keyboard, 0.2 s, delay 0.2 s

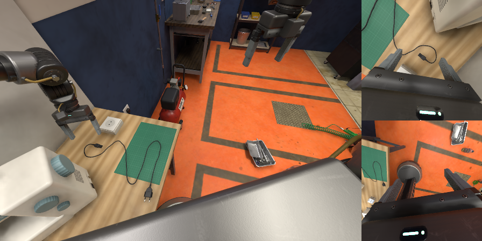R 264 213 410, 0 100 0, 97 0 26, 110. L -407 477 293, 8 94 -32, -97 0 -23, 96. Camera 621, 0 79 61, 100 0 0

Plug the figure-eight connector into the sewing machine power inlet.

L> a9 f15 w3 k1 q14 l1 x30
